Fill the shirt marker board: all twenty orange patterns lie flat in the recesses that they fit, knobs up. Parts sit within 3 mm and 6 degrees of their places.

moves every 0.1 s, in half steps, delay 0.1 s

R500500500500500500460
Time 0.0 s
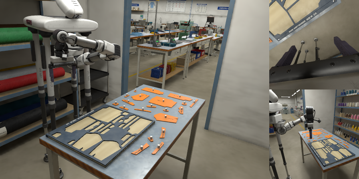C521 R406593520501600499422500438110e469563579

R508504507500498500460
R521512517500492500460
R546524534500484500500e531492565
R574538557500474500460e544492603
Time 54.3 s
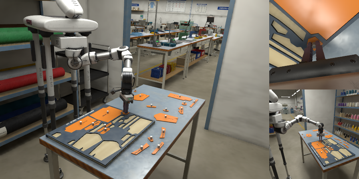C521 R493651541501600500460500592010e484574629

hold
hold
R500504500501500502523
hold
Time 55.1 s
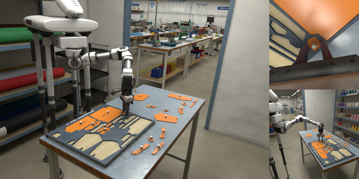C521 R493652541500600500460500592033e484574629

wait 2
R500472500
R501448502
R500450515500504500500
R500468535500510500500
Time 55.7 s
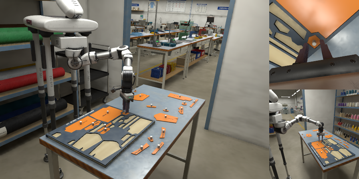C521 R493645541500600500460500592033e483570631

R501482565498520501500e489496568
R502488591498528501500e483500593
R502492607500532500500e473496602
R500496612500532500500e465498603
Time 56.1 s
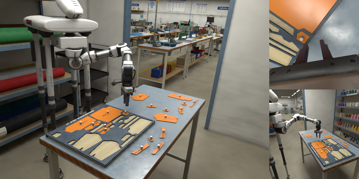C521 R494641557500600499476501597033e479569649

R500498612500534500500e459504604
R502500611500534500500
R502500611500534500500
R501500614501532502500
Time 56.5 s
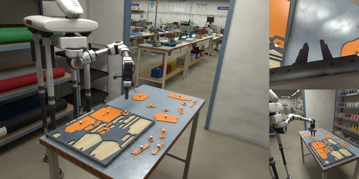C521 R494641582501600499502501600033e469570672

R501502614501532502500
R502504611500534500500
R501504609502534499500
R501506600502530499500
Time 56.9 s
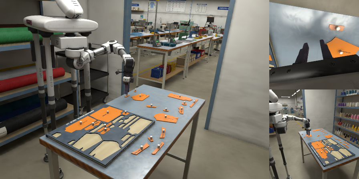C521 R494641607500600499527501596033e453572690

R501512574500522500500
R501516546500514500500
R501510522
hold
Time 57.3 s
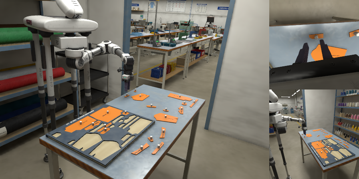C521 R494644621500600500541500591033e445574697

R500500500
hold
R500506500
R501530502
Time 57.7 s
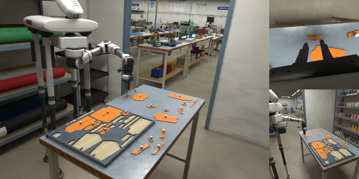C521 R494644621500600500540500591033e445574697

R499552503
R498550501
R500534500
R500516500
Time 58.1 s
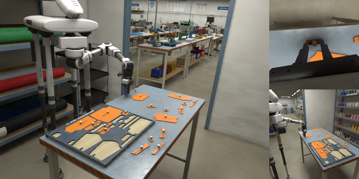C521 R494654622500600500540500591033e446579697

hold
hold
R500500500502500499466
hold
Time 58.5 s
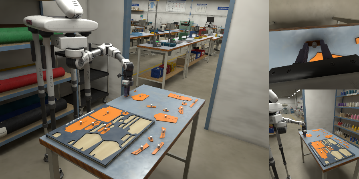C521 R494654622500600500540500592033e447579697

hold
hold
hold
hold
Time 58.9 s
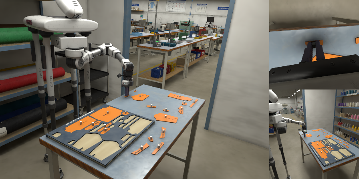C521 R494654622500600501540499592010e447579697

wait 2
R500470500e495492502
R501442497500502500500
R500438485500514500500
R499448463499530503500
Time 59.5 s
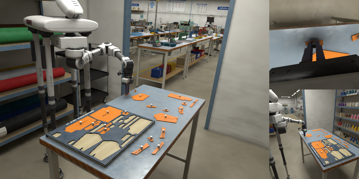C521 R494646621501600501542499591010e446575696

R496464427499556503500
R495476397500580500500
R496488379499592498500
R494494375500596500500
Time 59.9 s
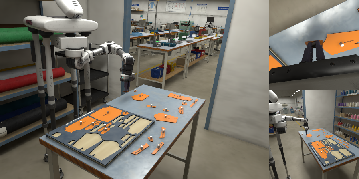C521 R493639603500600501579500561010e460574684

R494498375500598500500
R494500374498598501500
R494502374498598501500
R494502374497598499500
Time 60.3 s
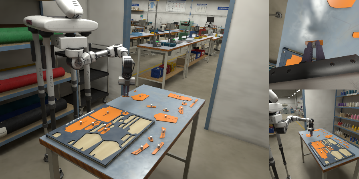C521 R492638576499600501600501491010e477577661

R494502374497598499500
R494502375497598499500
R496502375497600499500
R496502375497600499500
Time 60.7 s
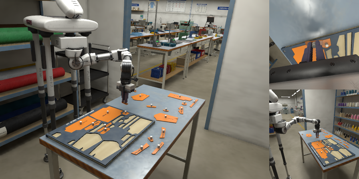C521 R491639548500600500567500426010e485581635

R496502375499598498500
R496506375499598498500
R495510377498596501500
R497512385497588499500
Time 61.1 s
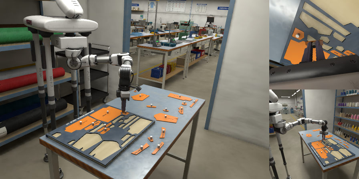C521 R490639520500600501499501400010e484584607

R497518416497566499500
R499524450497542499500
R503534477497520499500
R501538493
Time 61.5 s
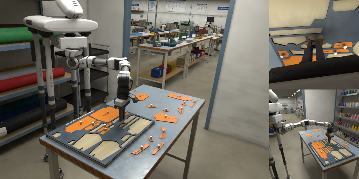C521 R489644504500600500456500410010e481587594

R500530500
R501516502
hold
hold
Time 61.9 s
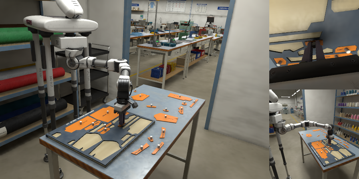C521 R489649504500600499456499410010e481590594

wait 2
R501502502
R502508499
R500512500
R500510500
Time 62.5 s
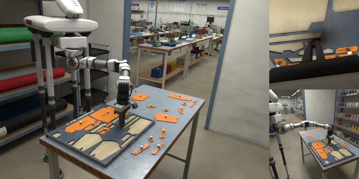C521 R489650504500600499456499410010e481590594

hold
hold
R500504500500502500523
hold
hold
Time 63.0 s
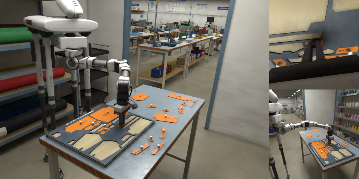C521 R489650504501600500455500411010e481590594

hold
R500502500
R500500500
hold
hold
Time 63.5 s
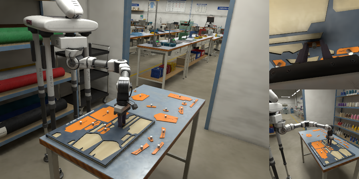C521 R489651504500600499455500411033e482590594

R500468500
R500438500
R500440500
R502464499
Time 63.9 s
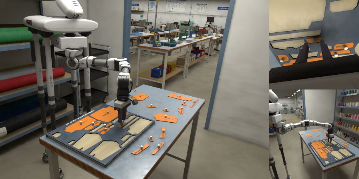C521 R489642504500600499455499411033e481586594

R502484499
hold
hold
hold
B501498502
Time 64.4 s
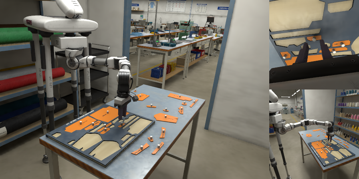C521 R489639504500600499455500411033e481585594

B504493509
B509485518
B513478526
B517472534
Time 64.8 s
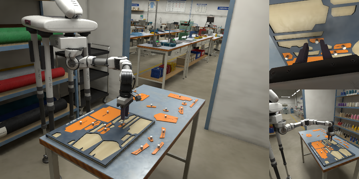C521 R495639504500600499459499409033e482585594

B520467540
B522464544
B523462545
B523463544
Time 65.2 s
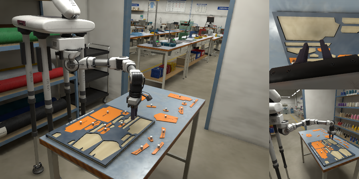C521 R509639506500600499471500404033e485585594

B522465542
B520469538
B516474532
B512481524
